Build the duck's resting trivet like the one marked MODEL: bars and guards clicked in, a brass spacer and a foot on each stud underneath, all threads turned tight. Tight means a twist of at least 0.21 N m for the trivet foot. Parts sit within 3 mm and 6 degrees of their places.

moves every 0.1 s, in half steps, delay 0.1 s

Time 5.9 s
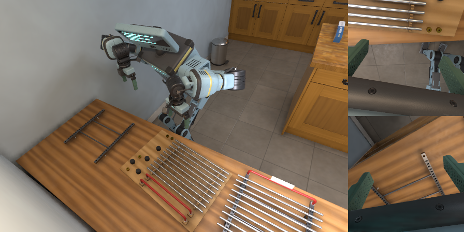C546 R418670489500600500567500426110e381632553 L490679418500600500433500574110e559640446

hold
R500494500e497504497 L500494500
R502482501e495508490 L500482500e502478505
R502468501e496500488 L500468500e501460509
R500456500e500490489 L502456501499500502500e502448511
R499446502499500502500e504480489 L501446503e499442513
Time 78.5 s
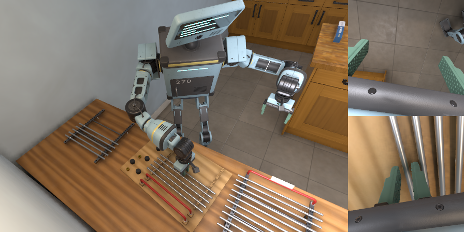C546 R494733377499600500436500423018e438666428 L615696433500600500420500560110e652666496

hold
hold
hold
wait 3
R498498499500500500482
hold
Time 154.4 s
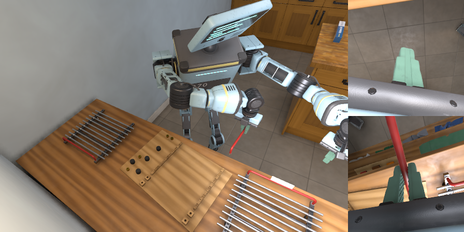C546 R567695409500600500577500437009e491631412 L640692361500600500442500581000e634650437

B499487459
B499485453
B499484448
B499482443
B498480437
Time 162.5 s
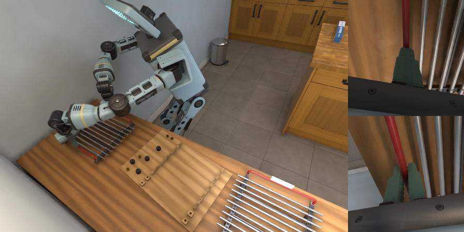C546 R380721484500600500447500415009e376647557 L340716417500600499572501570000e416661435

R511504494
R503502497
R500500500
R497500503
R494502504
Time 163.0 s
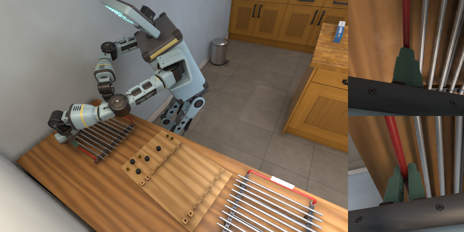C546 R381722483499600500447500415009e376648557 L340716416500600499572501570000e416661435

R494508504
R496514505500500500500
R497510503
hold
hold
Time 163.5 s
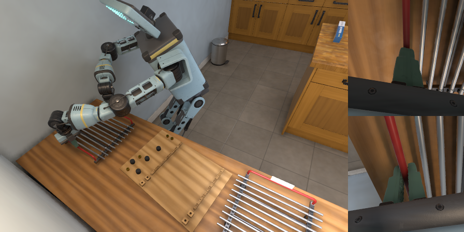C546 R381724484500600500447500415009e376649557 L340716416500600499572501570000e416661435

R499502502500500500510
R499502502500500500509
hold
hold
R500498500
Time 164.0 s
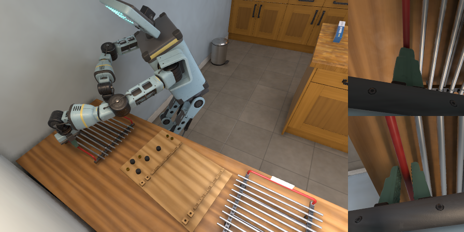C546 R381724484500600500447500415018e376649558 L340716417500600499572501570000e416661435

R500484500
R500470500
R500466500
R500468500
R500480500
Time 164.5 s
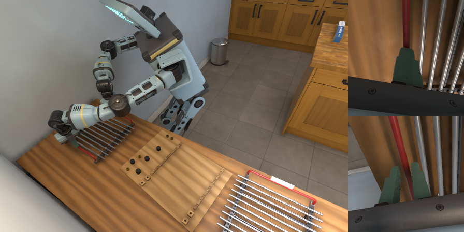C546 R381717484500600500447500415018e376645558 L340716417500600499572501570000e416661435

hold
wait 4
R501502498
hold
hold
hold
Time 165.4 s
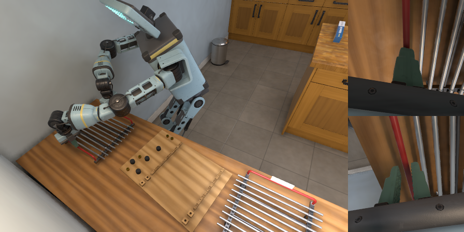C546 R381716484500600500447500415018e376645558 L340716416500600499572501570000e416661435

R500500500500500500482
hold
hold
hold
R500506500 L500506500
R500520500 L498518499
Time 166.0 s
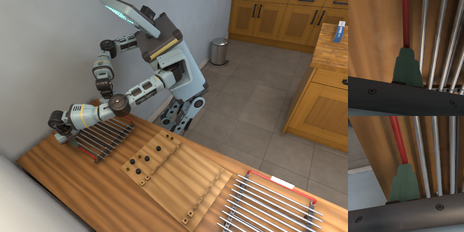C546 R381716484500600500447500415000e376645558 L340716416500600499572501570000e416661435

R500530500501500503500 L498526499
R500532500 L500534500
R500534500 L500540500503500499500
hold
R500522500 L498526499
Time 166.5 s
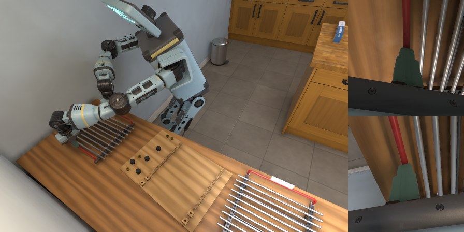C546 R381718484498600499447498415000e376646558 L340717417499600499572502570000e415661436

R500500500e500492500 L498504499
R500490500e501486498 L498492499
R500488500 L498490499
L500492500
hold
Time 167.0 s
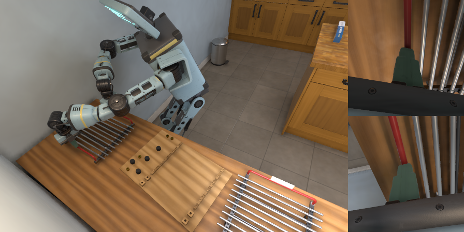C546 R381717484499600500447500415000e376644558 L340716416500600500572500570000e415661435

hold
hold
hold
R498500499 L502502501
R498502499
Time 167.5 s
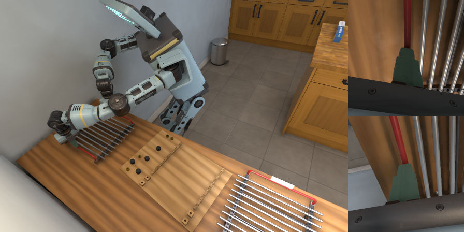C546 R381717484499600500447500415000e376644558 L340716416500600500572500570000e416661435

R500502500
hold
hold
R500500500500500500540 L500500500500500500538
R500500500500500500540
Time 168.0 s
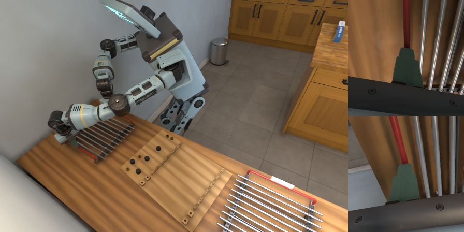C546 R380717484499600500447500415000e376644558 L340716416500600500572500570000e416661435

R500500500500500500540
R500500500500500500527
hold
hold
R500498500 L499498502
R500486500 L500480500
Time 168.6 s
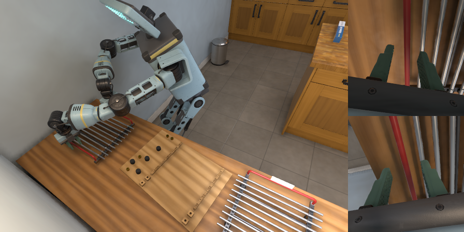C546 R380717484499600500447500415046e376644558 L340716416500600500572500570038e416661435

R500470500 L503456499500498500500
R500450500 L519430490500494500500
R500440500 L537420482500488500500e538474446
R502452501 L561438476501478498500
R502472501 L579468479501468498500
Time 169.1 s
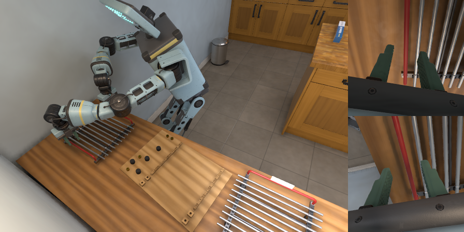C546 R380707484499600500447500415046e376638559 L344702414499600500568501573038e421656428

R500488500 L590486488501470498500
R498494499 L598490501501480498500
L606492513501486498500
L612492522500490500500e604508448
L617492526503492499500e608498454
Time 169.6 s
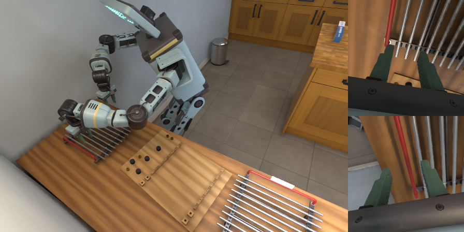C546 R380702484499600500447500415046e376636559 L369697413500600499550501586038e445661410

L618494528503492499500
L615496529501492498500
L613494530501492498500
L601496528503494499500
L575498522503494499500
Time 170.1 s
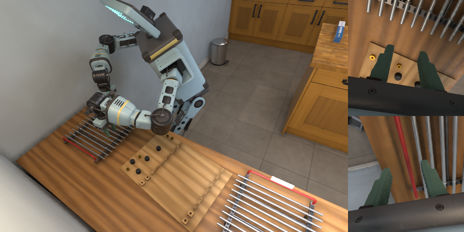C546 R380702484499600500447500415046e376636559 L401695420499600499544501590038e474658400

L548498514
L521500506
hold
hold
hold
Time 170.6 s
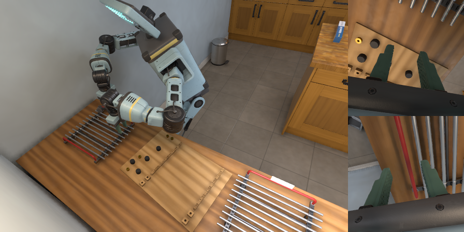C546 R380703484499600500447500415046e376636559 L412694424500600500541500591038e485655400

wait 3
R502500501
hold
L499498502
hold
L500500500
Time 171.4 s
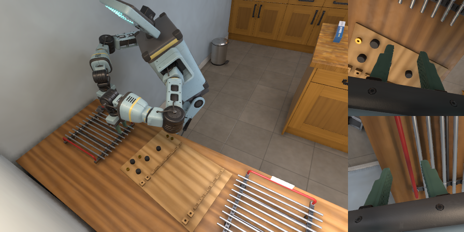C546 R381702484499600500447500415046e376636559 L412694424500600500541500591038e485655400

B500502505
B500506516
B500512529
B501518542
B501522554
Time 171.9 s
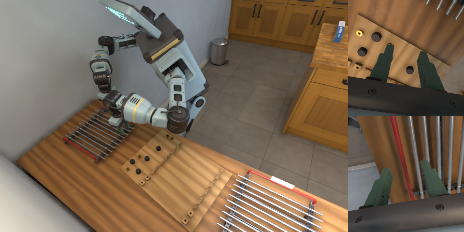C546 R385702475499600500452500412046e377636546 L421694417500600500535500594038e498655396

B500526563
B499528569
B499529572
B500530573
B500529572
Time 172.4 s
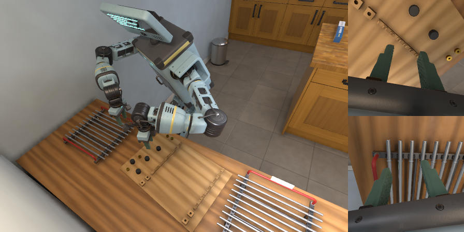C546 R412702440499600500476500403046e386636505 L461694392500600500511500599038e542655392

B500527567
B500524559
R499498502 B500520550
B500515539
B500510525
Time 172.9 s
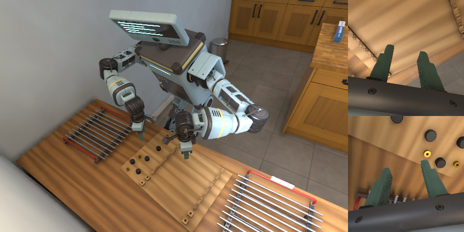C546 R441702416498600500497500400046e399636479 L499694380500600500489500599038e573655396

B500505511
hold
hold
hold
hold
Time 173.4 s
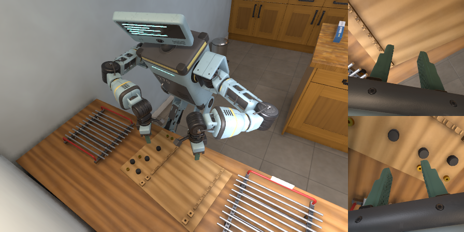C546 R448702412499600500502500400046e403636473 L507694379500600500485500599038e581655398

hold
R479500511500504500500
R450500524499508497500
R419500537499512497500
R397502550500514496500
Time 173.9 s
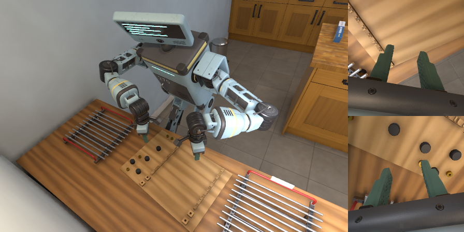C546 R441702416500600499498499400046e393636478 L507694379500600500485500599038e581655398

R387502555500516496500
R384502556500516496500
R382500555500516496500e423496584
R382502555500518496500e433494586
R384502556500518496500e441500587
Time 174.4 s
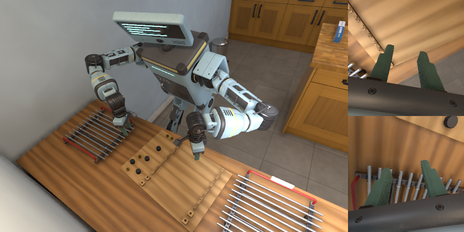C546 R409703431504600498483498402046e370635501 L507694379500600500485500599038e581655398

R383502558501516496500
R384502556500516496500
R384504556500518496500
R382502555500518496500
R384502556500516496500
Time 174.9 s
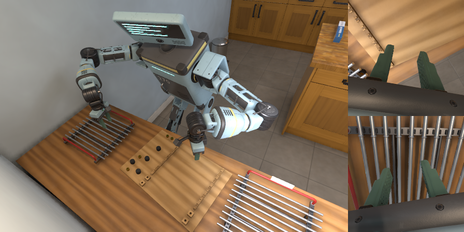C546 R381703445507600496468499405046e359637520 L507694379500600500485500599038e581655398

R385504554499516497500e484508564
R385504554499518497500e489506558
R385502554499518497500e492506548
R390504552501516496500e495510535
R416504541501512498500e498504523
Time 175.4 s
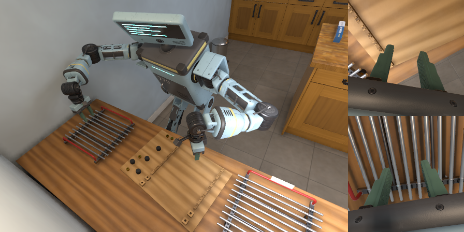C546 R346704461511599494452500412046e355641540 L507694379500600500485500599038e581655398

R444504528500508500500e499504515
R472498513
R492500503500500500500
hold
hold
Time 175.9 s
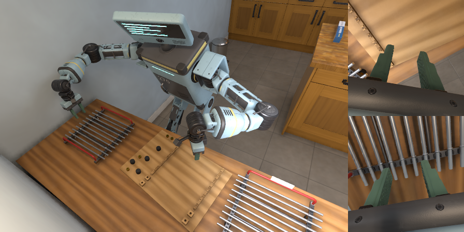C546 R335705467512599493448500415046e355641542 L507694379500600500485500599038e581654398

R492516505
R480536512
R466562521500502500500
R458580525
R469582520
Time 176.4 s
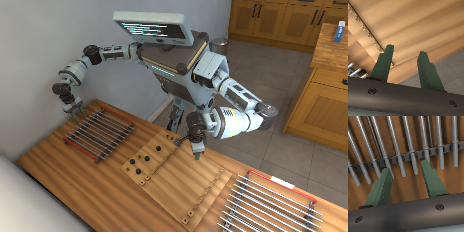C546 R330715470512599493447501415046e354645542 L507694379500600500485500599038e581654398

R486570509
R497554503
R500540500
R500522500
R500506500
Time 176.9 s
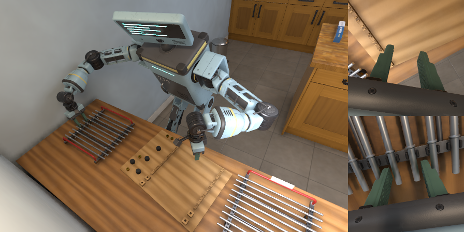C546 R327730472512599493447500415046e355653540 L507694379500600500485500599038e581654398

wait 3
R500500500
hold
R499500502
hold
hold
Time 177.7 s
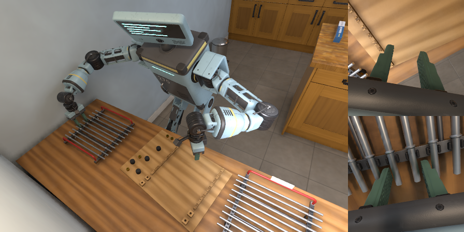C546 R327731472511599493447500415046e355653540 L507694379500600500485500599038e581654398

hold
R500500500500500500460
R501500498500500500460
R501500498500500500462
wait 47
R501488498
R503466499
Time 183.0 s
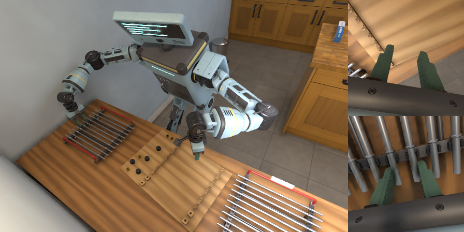C546 R327731472511599493447500415036e355653540 L507694379500600500485500599038e581654398

R503434497e497466507
R504406495499500497500e498456510
R503390497496500494500e499458515
R503386499493500491500e501458515
R503384497491500486500
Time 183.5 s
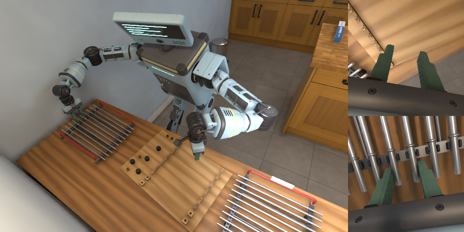C546 R328711471513599492447501415037e354643543 L507694379500600500485500599038e581655398

R503386497489500483500
R506384496489502483500
R508384495489502483500
R509384493491500486500
R508386495493500491500
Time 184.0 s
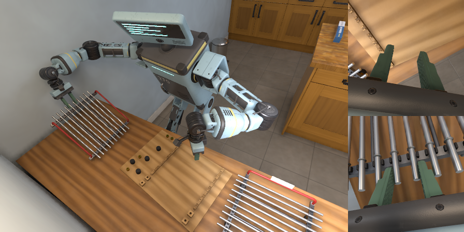C546 R330682470526595485447501415037e355635543 L507694379500600500485500599038e581655398

R508390495497502497500
R508396495501502503500e514448480
R506414496506500511500
R503440499511500521500
R502460501515500527500
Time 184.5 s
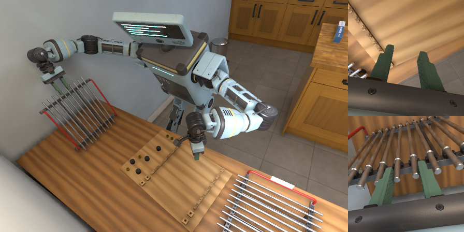C546 R331658468524596486447501415037e358625539 L507694379500600500485500599038e581655398

R499470502517500528500
R499474502514500525500
R502478501510500519500
R502482501506500511500
hold
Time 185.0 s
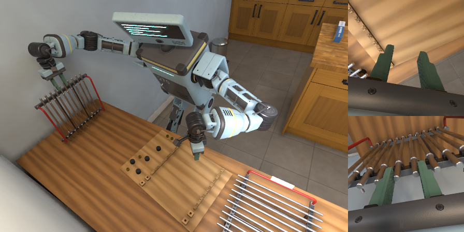C546 R330652469500600500447500415037e360618536 L507694379500600500485500599038e581655398

hold
hold
hold
hold
hold
